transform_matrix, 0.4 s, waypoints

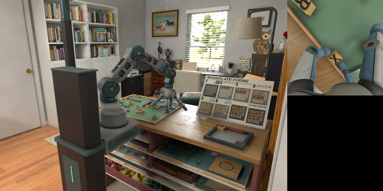R 541 -67 34, 0 0 -100, 97 23 0, 45, tips 0 -32 157, 124 0 139, 0 32 158, -124 0 138. Base. Camera -655 -725 500, 78 57 -26, 59 -81 -1
matrix: -0.231 0.973 0.002 0.541 0.973 0.231 0.002 -0.067 0.001 0.002 -1.000 0.034; gripper: 0.045; thumb: 0.000 -0.032 0.157; index: 0.124 0.000 0.139; middle: 0.000 0.032 0.158; ring: -0.124 0.000 0.138
base: 0.000 0.000 0.000

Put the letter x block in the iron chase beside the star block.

matrix: -0.232 0.973 0.003 0.541 0.973 0.232 0.001 -0.067 0.001 0.003 -1.000 0.031; gripper: 0.030; thumb: 0.000 -0.023 0.157; index: 0.124 0.000 0.138; middle: 0.000 0.024 0.158
